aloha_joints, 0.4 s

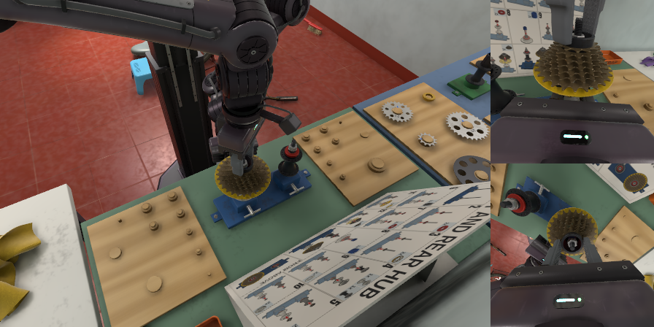R joints 82 19 -105 95 -73 -9 128, 426 -40 185, 1 0 -100, 60 -80 0, 43. L joints 6 13 -83 73 62 -6 29, 423 -40 99, 95 -25 -21, -26 -97 0, 24. Torso joints 899. Base. Camera 746 -216 653, -53 30 -80, 49 87 0
[0.105, 0.223, -1.449, 1.277, 1.075, -0.108, 0.512, 0.21, 1.431, 0.332, -1.833, 1.652, -1.271, -0.166, 2.236, 0.40, 0.899, 0.000, 0.000, 0.000]

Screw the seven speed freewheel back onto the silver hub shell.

[0.104, 0.223, -1.450, 1.277, 1.077, -0.105, 0.512, 0.00, 1.397, 0.339, -1.793, 1.641, -1.301, -0.187, 2.809, 0.50, 0.900, 0.000, 0.000, 0.000]
